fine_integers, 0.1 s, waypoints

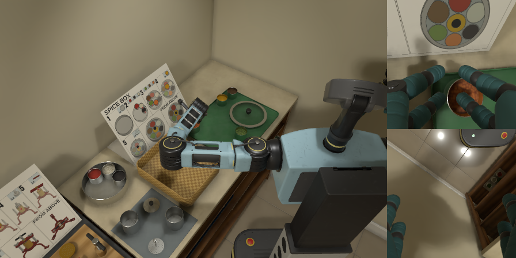R 333 -297 1079, 0 0 -100, 0 100 0, 112, tips 19 -66 131, 19 66 131, -19 66 131, -19 -66 131. L 475 468 902, 48 23 -85, 69 -70 21, 14, tips 19 15 131, 19 -15 131, -19 -14 131, -19 14 131. Base. Camera -553 445 1986, 67 0 -74, -1 -100 0
33326,-29734,107911,-13,-31398,-5,11170,1860,-6589,13114,1857,6575,13119,-1857,6574,13120,-1857,-6573,13120,47474,46847,90247,-27484,-12222,-8671,1424,1857,1547,13104,1857,-1497,13080,-1857,-1411,13071,-1857,1395,13106,0,0,0

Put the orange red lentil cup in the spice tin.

33314,-29736,107909,-3,-31410,-10,11170,1860,-6583,13116,1857,6567,13123,-1857,6567,13122,-1857,-6567,13122,47477,46813,87362,-27482,-12215,-8668,1436,1857,1494,13126,1857,-1526,13090,-1857,-1403,13076,-1857,1384,13109,-8,-2,-1
